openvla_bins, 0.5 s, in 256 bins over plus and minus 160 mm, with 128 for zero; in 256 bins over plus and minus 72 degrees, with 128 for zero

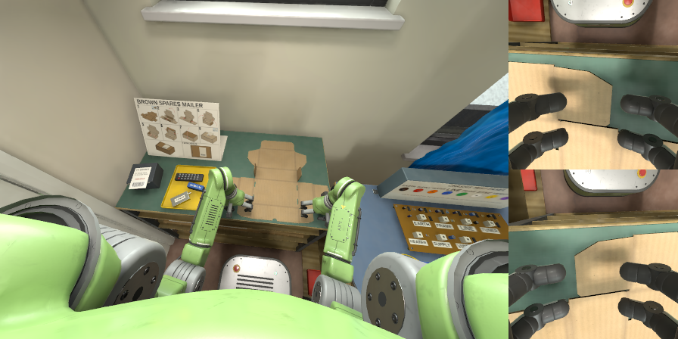R 255 199 760, -20 51 84, -97 -19 -12, 45, tips 18 -31 131, 18 30 131, -18 30 131, -18 -31 130. L -63 171 777, 21 55 81, -97 3 23, 45, tips 18 30 130, 18 -31 131, -18 -31 131, -18 31 131. Base. Head 6 57. Camera 769, 0 -54 -84

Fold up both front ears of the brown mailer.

118 135 141 128 128 128 91 128 128 128 128 128 128 128 128 128 128 128 128 138 136 140 128 128 128 92 128 128 128 128 128 128 128 128 128 128 128 128 128 128 128 128 128
